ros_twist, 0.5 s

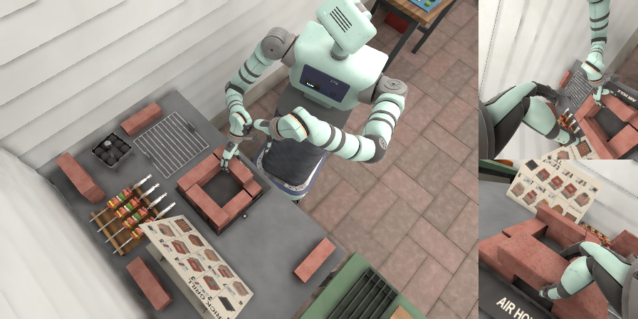R 488 -175 87, 8 29 -95, 97 -25 0, 54, tips 13 6 105, 19 74 106, 5 73 105. L 517 -84 431, 27 -5 -96, 25 97 2, 72, tips 13 3 105, 20 -81 105, 6 -82 105. Base. Camera 971 65 1295, -39 -17 -91, -51 86 6

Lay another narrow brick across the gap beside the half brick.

right_twist: {linear: {x: 0.000, y: 0.001, z: 0.060}, angular: {x: -0.01, y: 0.00, z: 0.02}}
right_gripper: {position: 0.077}
right_thumb: {thumb_x: -0.001, thumb_y: -0.029, thumb_z: -0.002}
right_index: {index_x: 0.000, index_y: 0.022, index_z: 0.001}
right_middle: {middle_x: 0.000, middle_y: 0.025, middle_z: 0.000}
left_twist: {linear: {x: 0.012, y: 0.072, z: -0.048}, angular: {x: -0.20, y: -0.14, z: 0.59}}
left_gripper: {position: 0.072}
left_thumb: {thumb_x: 0.000, thumb_y: 0.000, thumb_z: 0.000}
left_index: {index_x: 0.000, index_y: 0.000, index_z: 0.000}
left_middle: {middle_x: 0.000, middle_y: 0.000, middle_z: 0.000}
cmd_vel: {linear: {x: 0.000, y: 0.000}, angular: {z: 0.000}}
